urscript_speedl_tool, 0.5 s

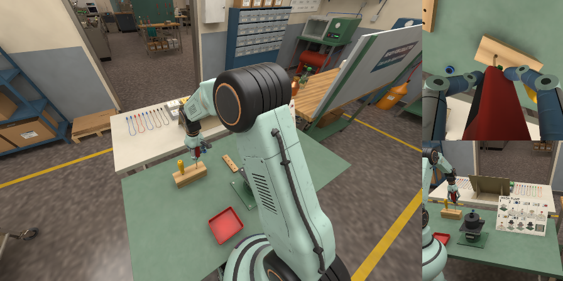R -80 581 467, 1 100 1, -91 1 -40, 36, tips 0 -22 144, 25 12 145, -25 12 145. Base. Camera 790, 0 72 69, 100 0 0

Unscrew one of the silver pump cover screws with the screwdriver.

speedl(in_tool([0.045, -0.162, 0.001, 0.00, 0.01, 1.64]), a=5)
rq_move(217)
set_thumb([0.000, 0.000, 0.000])
set_index([0.000, 0.000, 0.000])
set_middle([0.002, 0.002, -0.001])
set_base([0.000, 0.000, 0.000])
